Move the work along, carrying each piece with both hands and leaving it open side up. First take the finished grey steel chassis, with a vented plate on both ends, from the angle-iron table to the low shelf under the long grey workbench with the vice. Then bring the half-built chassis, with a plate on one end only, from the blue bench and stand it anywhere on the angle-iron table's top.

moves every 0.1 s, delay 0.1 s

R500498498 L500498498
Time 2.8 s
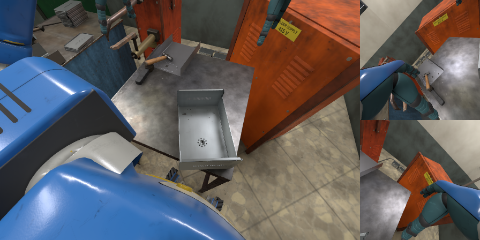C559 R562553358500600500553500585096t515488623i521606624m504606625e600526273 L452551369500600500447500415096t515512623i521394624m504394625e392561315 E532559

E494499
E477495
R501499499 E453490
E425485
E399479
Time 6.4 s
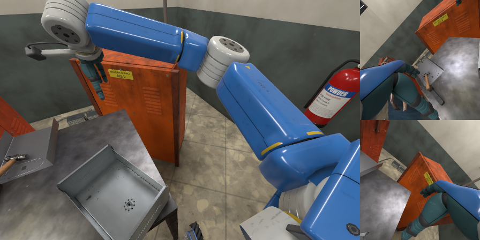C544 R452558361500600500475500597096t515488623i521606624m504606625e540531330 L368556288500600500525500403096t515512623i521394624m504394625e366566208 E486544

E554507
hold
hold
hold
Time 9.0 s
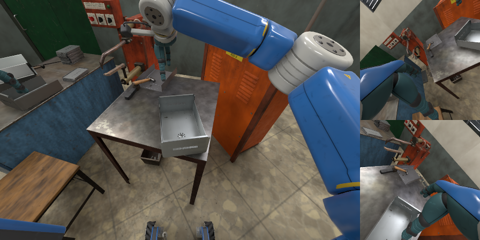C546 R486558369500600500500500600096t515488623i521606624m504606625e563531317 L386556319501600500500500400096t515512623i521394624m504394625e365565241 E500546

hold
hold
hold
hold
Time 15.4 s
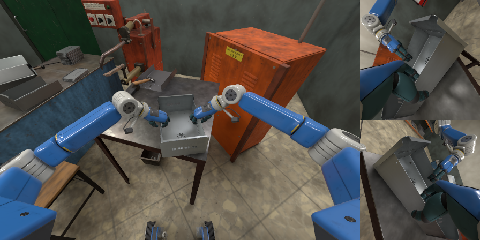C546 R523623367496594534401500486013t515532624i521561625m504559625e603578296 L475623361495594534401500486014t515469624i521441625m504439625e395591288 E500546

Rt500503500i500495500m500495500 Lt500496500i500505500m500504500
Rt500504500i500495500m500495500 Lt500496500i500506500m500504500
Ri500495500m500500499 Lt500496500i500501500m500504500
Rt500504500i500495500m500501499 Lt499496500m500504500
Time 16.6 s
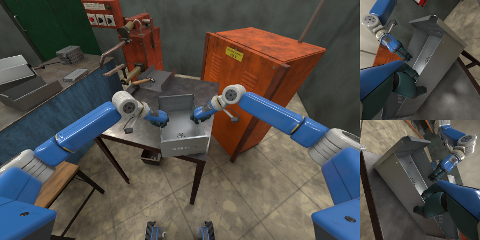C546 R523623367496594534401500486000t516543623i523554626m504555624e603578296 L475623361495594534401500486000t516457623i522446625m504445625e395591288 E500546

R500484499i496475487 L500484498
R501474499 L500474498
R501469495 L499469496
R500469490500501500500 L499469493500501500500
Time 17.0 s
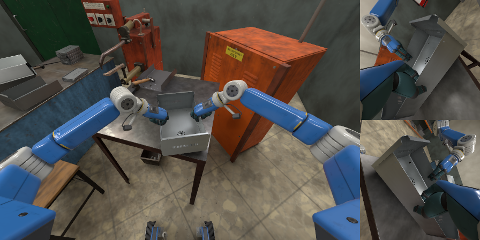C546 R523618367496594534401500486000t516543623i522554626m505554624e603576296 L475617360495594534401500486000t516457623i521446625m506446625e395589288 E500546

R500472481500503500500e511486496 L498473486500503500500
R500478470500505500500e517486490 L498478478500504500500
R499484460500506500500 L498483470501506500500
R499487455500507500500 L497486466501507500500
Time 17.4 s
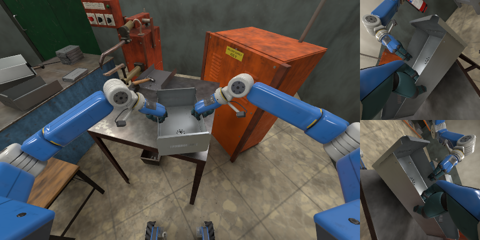C546 R522609358497594534400500491000t516543623i522554626m505554624e608571294 L475609354497594534400500491000t516457623i521446625m506446625e392585288 E500546

R499489459500506500500 L497489469500506500500
R499490469500504500500 L498492477500504500500e494501492
R500493481500503500500 L499494487500502500500
hold
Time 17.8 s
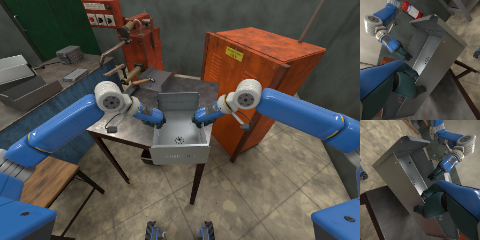C546 R522606344500594534400500499000t516543623i522553626m505554624e615568288 L474606344499594535400500498000t516457623i521446625m506446625e387585284 E500546

hold
hold
L499497498500500500500
hold
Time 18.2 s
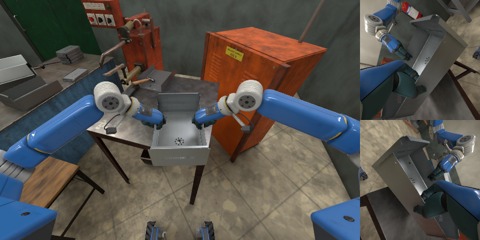C546 R522606344500594534400500499000t516543623i522553626m505554624e615568287 L474606344500594535400500499000t516457623i521446625m506446625e387585284 E500546

B497504495
B492510485
B486518475
L497495496 B481525466
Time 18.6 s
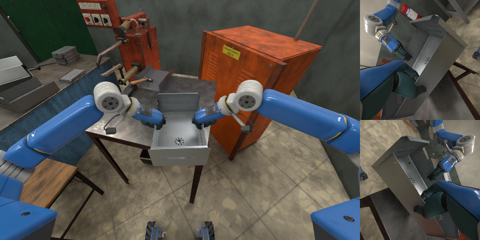C546 R521606344499594534400500499000t516543623i522554626m505554624e614568288 L474606343499594534400500499000t516457623i521446625m506446625e386585282 E500546

B476532456
B471538447
Lm499513493 B468543440
B465548433
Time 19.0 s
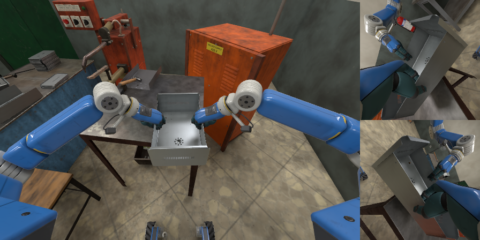C546 R521606344499594534400500499000t516543623i522553626m505554624e614568287 L474606343499594534400500499000t516457623i521446625m505446625e386585283 E500546

L498495497 B464550430
L498495499 B461554425
B460556423
B460556423
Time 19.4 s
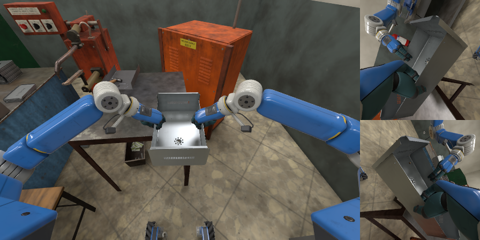C546 R521606344499594534400500499000t516543623i522554626m505554624e615568293 L474606343499594534400500499000t515457623i521447625m501446625e387584283 E500546

B461554424
Rt504529484i497474487 B462553426
B464550430
B465547434
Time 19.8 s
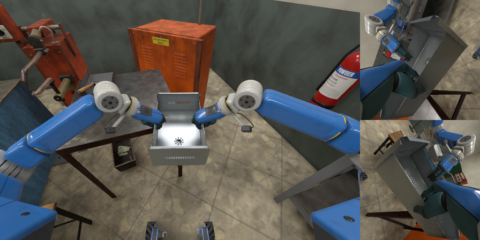C546 R522606344500594534400500499000t516543623i521553626m505554624e615568288 L474606344500594534400500499000t515457623i521447625m501446625e387584284 E500546

L499497499 B468543441
B473537449
B477531457
B482523466
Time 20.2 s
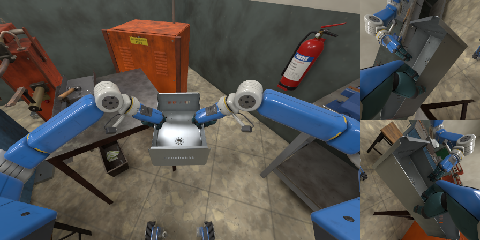C546 R522606344500594534400500499000t516543623i521553626m505554624e616568288 L475606344500594535400500499000t515457623i521447625m501446625e388585285 E500546

B487517475
B493509486
B497502494
Lt504471484 B500494493
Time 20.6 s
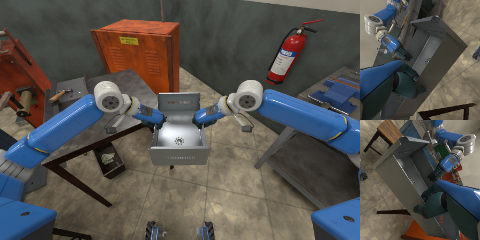C546 R523606344500594534400500499000t516543623i521553626m505554624e617568287 L475606344500594535400500499000t515457623i521447625m501446625e389585285 E500546

B500487485
B500480474
B499472464
B499466456
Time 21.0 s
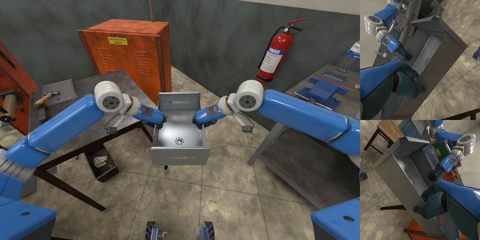C546 R523606344500594534400500499000t516543623i521553626m505554624e618568287 L476606343500594534400501499000t515457623i521447625m501446625e390584284 E500546

B498459448
Lt503471484m504513492 B498454441
B497450435
B496446429
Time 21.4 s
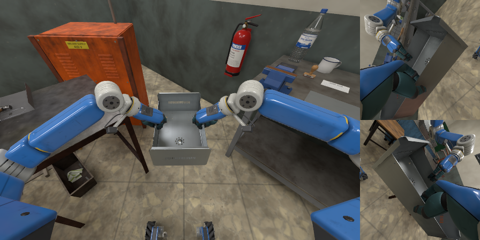C546 R523606344500594534400500499000t516543623i521553626m505554624e617568286 L475606343500594534400500499000t515457623i521447625m508446625e389584284 E500546

Lm497511494 B496443426
B496440422
B496439420
R502496497 B495439420
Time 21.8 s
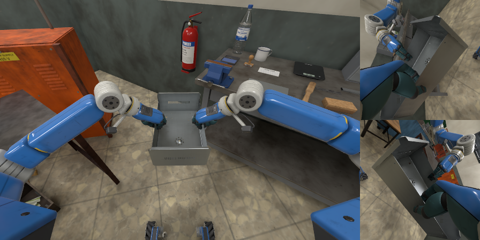C546 R522606344500594534400500499000t516543623i521553626m505554624e616568286 L475606343500594534400500499000t515457623i521447625m507446625e388584284 E500546

Lt504471484m498512493 B495440421
Ri497474485 B496440422
B497444427
B497447431
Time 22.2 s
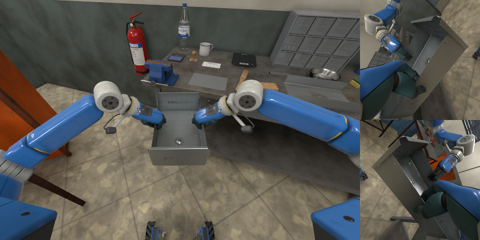C546 R522606344499594534400500499000t516543623i522553626m505554624e615568287 L474606343499594534400500499000t514457623i521447625m503446624e386584284 E500546

B497451436
B497456443
B498461449
B499468458
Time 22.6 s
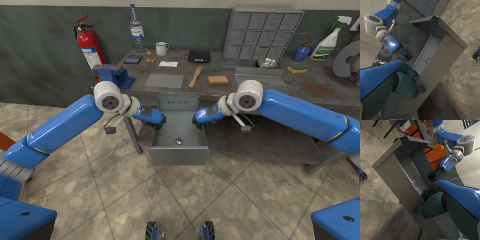C546 R521606344499594534400499499000t516543623i522553626m505554624e614568287 L474606343499594534400500499000t514457623i521447625m503446624e386584284 E500546

B499475467
B499482476
B500490486
hold
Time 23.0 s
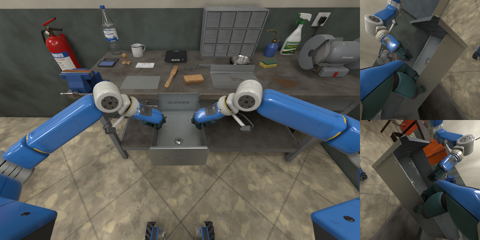C546 R521606344499594534400499499000t516543623i522553626m505554624e613568288 L473606343499594534400500499000t514457623i521447625m503446624e385584284 E500546

hold
hold
hold
hold
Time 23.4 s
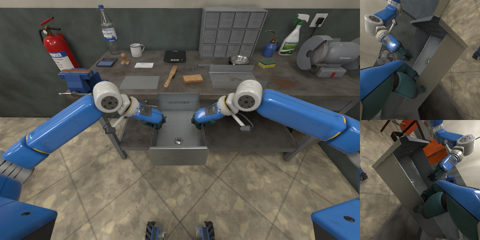C546 R522606344500594534400500499000t516543623i522553626m505554624e616568287 L474606343500594534400500499000t514457623i521447625m503446624e388584284 E500546

R502497498 L502496498
R500498498 L500498498
R499501498e499504501 L499501498e500504501
R500505498e500508501 L499505498e501508501
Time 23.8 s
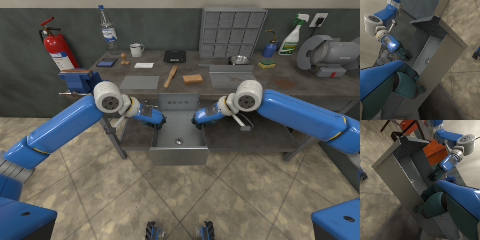C546 R522606344500594534400500499000t516543623i522553626m505554624e615568287 L474606343500594534400500499000t514457623i521447625m503446624e387585284 E500546

R500509498e500512500 L500508498e501512502
R500512498e500516500 L500512499e501515502
R500516498e500520501 L500516498e501519501
R500520498e500522500 L500520498e501522500
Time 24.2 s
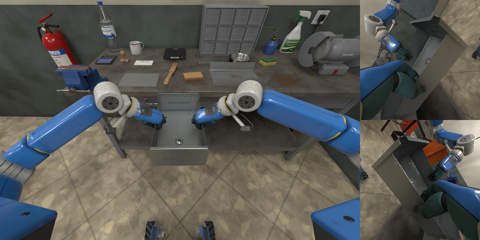C546 R522606344500594534400500499000t516543623i522553626m505554624e615567287 L474606343500594534400500499000t514457623i521447625m503446624e387584284 E500546

R500523498e500523500 L500523498e501523499
R500522498e500522500 L500522499e500522500
R500520498e500523500 L500521498e500522501
R500518498e500522501 L500518498e500522501
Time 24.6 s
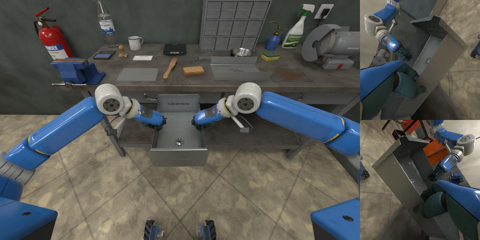C546 R522608344500594534400500499000t516542623i522553626m505554624e615567287 L474608343500594534400500499000t514457623i521447625m503446624e387584283 E500546

R500517498t504529485m499492496e500522501 L500517498e501522501
R500518498e500521501 L499518498e501521501
R500519498e499522501 L499519498e500522501
R500520499e500523501 L500520499e500522501
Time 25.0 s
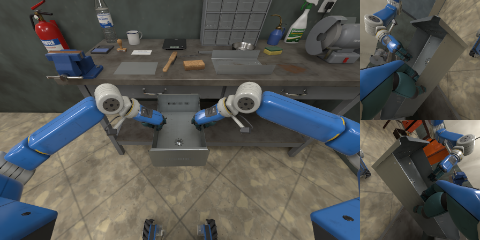C546 R522607344500594534400500499000t516542623i522553625m504554624e615568287 L474608343500594534400500499000t514457623i521447625m503446624e387584283 E500546

R500520499e500523500 L500520499e501523501
R500519498e500522500 L500519499e501522501
R500517498e500521500 L500517498e500521501
R500517498e500521501 L500517498e500520501
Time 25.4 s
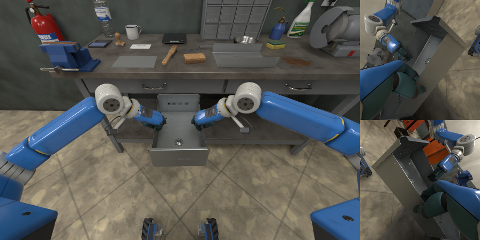C546 R522608344500594534400500499000t516542624i522553625m503554624e615569287 L474608344500594534400500499000t514457623i521447625m503446624e387585283 E500546

R500516498e500520501 L500517498e500520501
R500519498e500521500 L500519498e500522501
R500519498e500522501 L500518498e501522501
R500520499e500523500 L500519498e501522501
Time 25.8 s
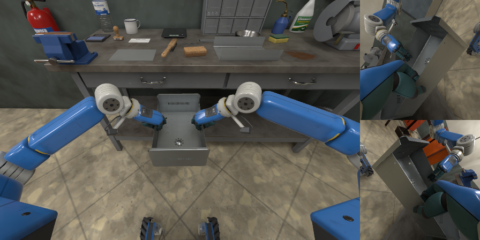C546 R522607344500594534400500499000t516542624i522553625m503554624e615569287 L474608343500594534400500499000t514457623i521447625m503446624e387585283 E500546

R500518499e500522500 L500518499e500521501
R500517498e500521501 L499518499e500521501
R500518498e500522501 L499519499e500522501
R500520499e500522500 L500519498e501523501
